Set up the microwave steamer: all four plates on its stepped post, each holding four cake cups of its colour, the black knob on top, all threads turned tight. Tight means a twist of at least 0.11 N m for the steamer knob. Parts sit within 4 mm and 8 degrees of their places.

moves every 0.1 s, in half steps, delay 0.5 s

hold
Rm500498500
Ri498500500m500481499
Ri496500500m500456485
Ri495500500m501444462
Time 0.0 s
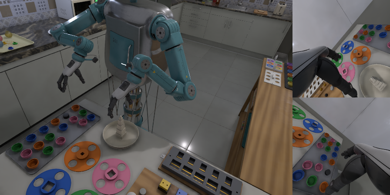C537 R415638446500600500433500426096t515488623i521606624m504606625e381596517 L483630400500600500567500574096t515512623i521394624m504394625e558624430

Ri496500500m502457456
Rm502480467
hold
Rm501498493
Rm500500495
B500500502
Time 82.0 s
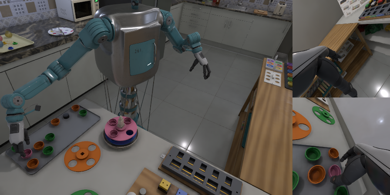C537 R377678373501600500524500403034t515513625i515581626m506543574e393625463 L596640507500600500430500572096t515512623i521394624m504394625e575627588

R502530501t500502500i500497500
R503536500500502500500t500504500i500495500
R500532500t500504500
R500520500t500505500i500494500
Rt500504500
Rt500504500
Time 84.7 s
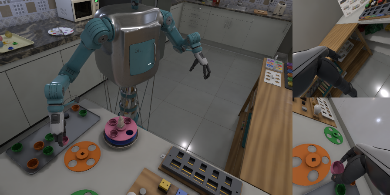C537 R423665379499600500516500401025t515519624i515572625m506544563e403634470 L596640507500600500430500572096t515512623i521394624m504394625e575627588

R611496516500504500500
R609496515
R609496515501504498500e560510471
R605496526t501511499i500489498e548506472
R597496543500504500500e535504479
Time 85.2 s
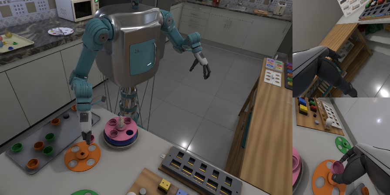C537 R452664383500600500513500401025t515519624i516573625m506545563e417642467 L596640507500600500430500572096t515512623i521394624m504394625e575627588

R579498562500504500500e523504498
R555498578t501509498i501491498e504502511
R533508573501502498500t501507499i502493499e490500515
R516522550t501505499i502494499m500500501e486500517
R508524525t500507499m500500502e490500515
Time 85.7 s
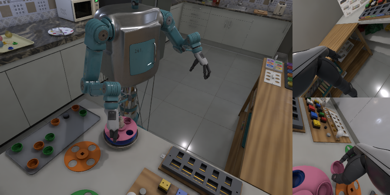C537 R480663388500600500510500400025t515519624i515573625m506545563e433646460 L596640507500600500430500572096t515512623i521394624m504394625e575627588

Rt501510498i501491498
R502504501500500500500t501512498i501489498m500501500
Rt501512498m500500499
Ri501488498
R500502500t501509499i501491499
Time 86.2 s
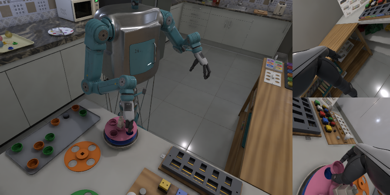C537 R494664404500600500507500400025t515518624i515573625m506545563e434647462 L596640507500600500430500572096t515512623i521394624m504394625e575627588

R498512499t500503500i500497500
R497524500t500499500i500501500m500500501
R497528497t500499500i500501500
R498526499t500498500i500502500
R498516499t500498500i500502500
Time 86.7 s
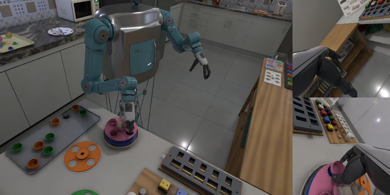C537 R494666405500600500507500400025t515519624i515572625m506545563e434647463 L596640507500600500430500572096t515512623i521394624m504394625e575627588

Rt500494500i500506500m500500501
Rt500496500m500499505
R500500500m500499507
Rm500499507
R500488500500502500500t500496500i500505500m500500505
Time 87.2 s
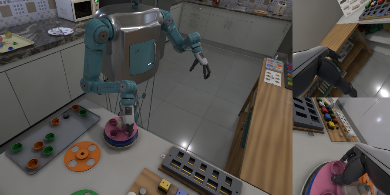C537 R494672405500600500507500400028t515517624i515575626m506545564e432647465 L596640507500600500430500572096t515512623i521394624m504394625e575627588

R500464500500504497500t500495500i500506500m500500503
R491458482499510492500m500500502
R475478451495518483500
R461502421492524478500
R454514405489526476500e475494490
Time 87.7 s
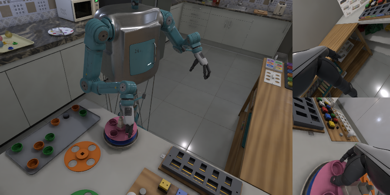C537 R493672405500600500507500400035t515512624i515580626m506544572e432646465 L596640507500600500430500572096t515512623i521394624m504394625e575627588

R450518400489526476500
R449520399489526476500
R449520399487528474500
R450520397487528474500
R450522397487528474500
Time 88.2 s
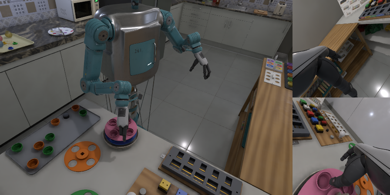C537 R488667393513599496492497400042t515508624i515586626m506543574e432646464 L596640507500600500430500572096t515512623i521394624m504394625e575627588

R450522397487528474500e510494469
R450522400487528474500e513494462
R451520398487528474500e520492457
R451522398487528474500
R451520398487528474500
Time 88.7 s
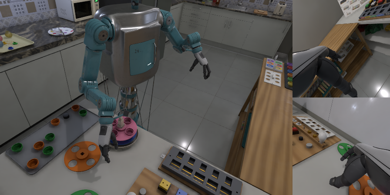C537 R476672366532593482468492406042t515508624i515586626m506543574e430645460 L596640507500600500430500572096t515512623i521394624m504394625e575627588

R452522401489528476500
R456520405489528476500
R463518418491524480500
R473514439491518485500
R482508462494512492500
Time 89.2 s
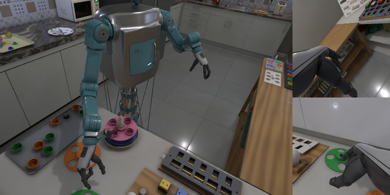C537 R464677339545581463444494417042t515508624i515586626m506543574e434643449 L596640507500600500430500572096t515512623i521394624m504394625e575627588

hold
R498500496
hold
hold
R500510500
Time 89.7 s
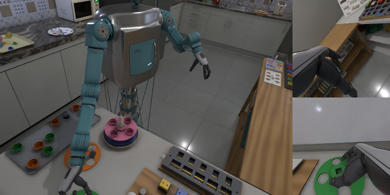C537 R454681318551569448428500430042t515508624i515586626m506543574e441637433 L596640507500600500430500572096t515512623i521394624m504394625e575627588

R502520501
R502526501
R502526501t500503500i500499500
R501524498t500509500i500493500
R501522498t500501500i500498500
R500514500t501509500i501492500m500500499
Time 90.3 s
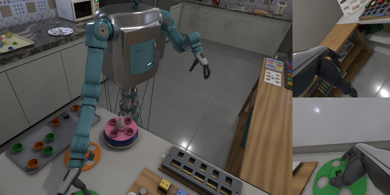C537 R454682317550568447427500431042t515508624i515586626m506543574e443635431 L596640507500600500430500572096t515512623i521394624m504394625e575627588

Rt501520497i502481497m500500497
Rt502533493i503469493
Rt501533491i503469492m500500497
Rt501535490i503466490m500500497
Rm500500497
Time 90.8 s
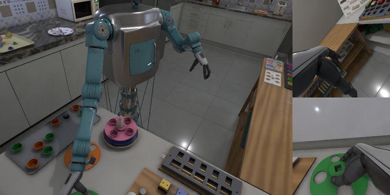C537 R454688317550568447427499431035t515513625i515582626m506543574e445634429 L596640507500600500430500572096t515512623i521394624m504394625e575627588

Rt501533491i503467491m500500497
R497490500503498500500t501529493i503471493m500500497
R497468500503496500500t501525494i503475495m500500497
R503448513500490500500t501522496i502479496m500500497
R513446544498480499500t501519497i501481497m500500497
R520450573500472500500t501517497i501483497m500501498e417526569
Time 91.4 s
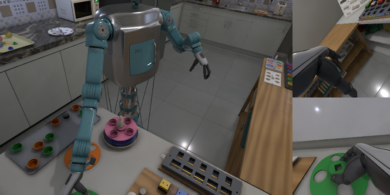C537 R454689317550568446427499431030t516516624i515579625m506544569e445634428 L596640507500600500430500572096t515512623i521394624m504394625e575627588

R525452590500468500500i501484498m500501498
R527454597500466500500
R528454598500466497500t501522496i501479496
R528452598500464497500t502524495i502476495
R527452597501464498500t502526494i502474494
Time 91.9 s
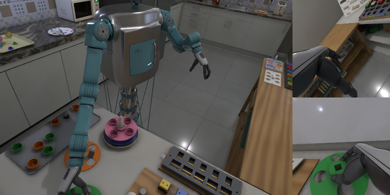C537 R455680321554568451433500426031t516516625i516579626m506544565e437637435 L596640507500600500430500572096t515512623i521394624m504394625e575627588

R527454597501466498500
R527454597501466498500e424462536
R527452597500466500500t502525494i503476495e425456532
R527452597500466500500
R528454595500466497500t501523495i503477496
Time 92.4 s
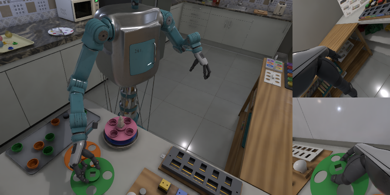C537 R462668346565568468456500410031t516516625i515579625m506545563e416639452 L596640507500600500430500572096t515512623i521394624m504394625e575627588

R528454595500464497500
R528452595501464498500i502478496
R528452595501466498500
R526456586500466500500t501522496
R521464572500464500500
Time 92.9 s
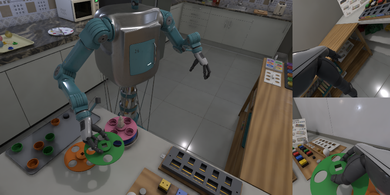C537 R469656372572569489484500401031t516516624i515579625m506545563e398630462 L596640507500600500430500572096t515512623i521394624m504394625e575627588

R519478562501464498500
R520498561501468498500
R516518550501476498500
R509532530500484500500
R501532511500490500500
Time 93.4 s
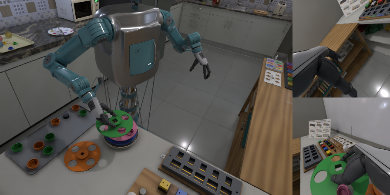C537 R477645397572569511514500401031t516516624i514579625m506545563e386618467 L596640507500600500430500572096t515512623i521394624m504394625e575627588

R502518501
R501504498
hold
hold
R499516502500498497500
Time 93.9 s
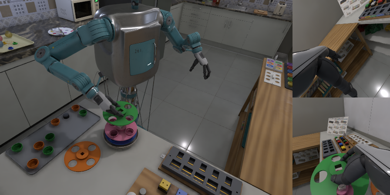C537 R481645412567568528538500408031t516516624i514579625m506545563e381609464 L596640507500600500430500572096t515512623i521394624m504394625e575627588

R499532502499496494500
R499540502
R499536502
R500522500
hold
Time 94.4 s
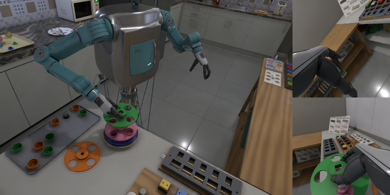C537 R481648412567568530540500408031t516516624i514579625m506545563e381609463 L596640507500600500430500572096t515512623i521394624m504394625e575627588

hold
hold
R499502502
R499506502
R498510499
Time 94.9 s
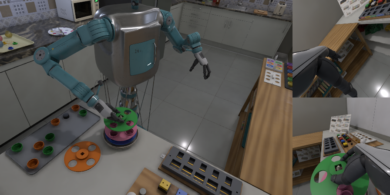C537 R481656412568567531542499409031t516516624i514579625m506545563e381609462 L596640507500600500430500572096t515512623i521394624m504394625e575627588

R501512498
R500512500e499498494
R500512500e499498494
R500512500
R500510500
R498510499
R500510500t500522496i503479496
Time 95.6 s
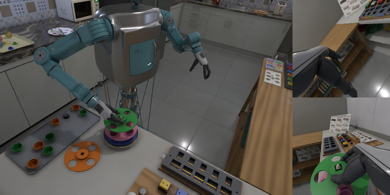C537 R481658412568567531542499409031t516516624i514579625m506545563e381609461 L596640507500600500430500572096t515512623i521394624m504394625e575627588

R500512500
R500512500
R500510500t500519497i502481497
R500510500t501508499i501492499
R499512502t501500500i500501500
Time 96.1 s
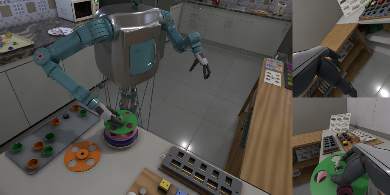C537 R481661412568567531542499409031t516516624i514579625m506545563e381609460 L596640507500600500430500572096t515512623i521394624m504394625e575627588

Rt501499500
R500502500t500498500i499501500
Rt500498500i500502500
Rt500495500i500504500m500500501
Rt500493500i500507500m500499505
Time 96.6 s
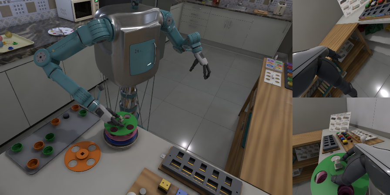C537 R481664412568567531542499409032t514515624i515579625m506545563e382610459 L596640507500600500430500572096t515512623i521394624m504394625e575627588

Rt500495500i500504500m500500506
Ri500501500m500500506
R496494499t500505500i500496500m500500508
R488476495499500502500t500505500i500495500
R470464486496500505500e486476511
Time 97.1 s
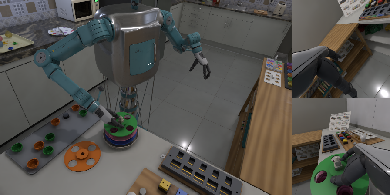C537 R481665412568567531542499409037t515512625i515583625m506545563e382610459 L596640507500600500430500572096t515512623i521394624m504394625e575627588

R439468473495500509500t501505500i501495500m500500501e483478530
R414480466494500513500t500499500i500499500e491496552
R404496468492500519500t500503500i500495500e502516564
R405510474491502521500t500499500i500501500e511526563
R399518475491502521500e518534556
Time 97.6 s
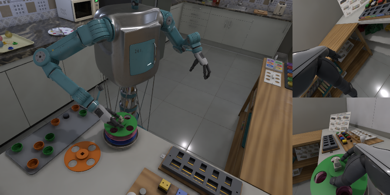C537 R480663412568567530542499409038t515511625i515584625m506544573e381608459 L596640507500600500430500572096t515512623i521394624m504394625e575627588

R395520474491500521500i500502500e519532544
R391520473492500522500e519528531
R391522473492500522500e510514516
R391522473491500521500
R391522473489500522500
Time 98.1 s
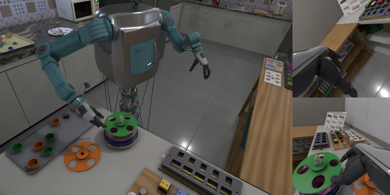C537 R459659405558577525541499409033t515514625i515579625m506544574e380609472 L596640507500600500430500572096t515512623i521394624m504394625e575627588

R391520473491500524500e502504494
R392520474492502522500e506510492
R392520474491502521500
R393520472491500521500
R392522471492500522500
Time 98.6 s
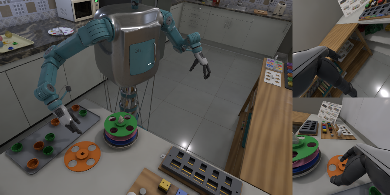C537 R430665397543588519541499409035t515513625i515581625m506544574e383614479 L596640507500600500430500572096t515512623i521394624m504394625e575627588

R392522471491502524500
R391520473489502522500
R394520475491500521500
R397520475491500521500
R408520476492500519500
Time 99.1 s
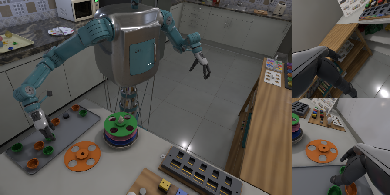C537 R401671390526596511541499409035t515513625i515581625m506544574e383614476 L596640507500600500430500572096t515512623i521394624m504394625e575627588

R430514481495502516500
R456508487495502512500
R479504494
hold
hold
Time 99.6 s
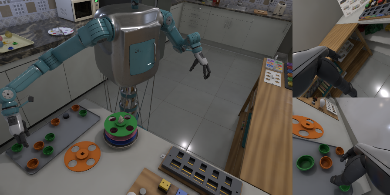C537 R372676383508600503541499409035t515513625i515581625m506544574e383613466 L596640507500600500430500572096t515512623i521394624m504394625e575627588

R500500500
hold
R500512500
R500526500t500502500i500498500
R501532498t500505500i500495500
